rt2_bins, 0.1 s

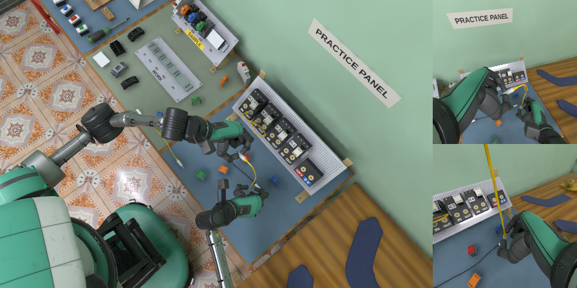R 577 -151 130, 50 39 -77, 62 -79 1, 8, tips 18 30 106, 18 63 108, 7 44 74, -10 40 66, -22 39 60. L 575 -83 329, -1 -56 -83, -100 2 -1, 0, tips 18 -34 106, 19 -54 108, 7 -45 63, -10 -43 56, -22 -41 51. Base. Camera 382 -212 1125, 19 23 -95, 77 -64 0

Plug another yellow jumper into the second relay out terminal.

0 128 128 128 128 128 128 247 128 128 128 129 126 128 128 128 128 128 128 128 128 128 128 128 128 128 128 128 128 255 128 128 128 128 128 128 128 128 128 128 128 128 128 128 128 128 128 128
